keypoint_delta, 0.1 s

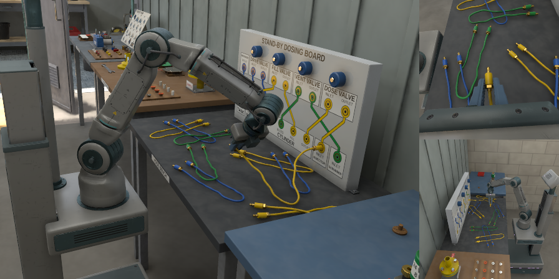R 106 500 1194, -31 75 58, 89 1 46, 16. Base. Camera 604, 2 37 93, 100 -4 0

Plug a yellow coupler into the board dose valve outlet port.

R513481485540500523515500501 B500500500
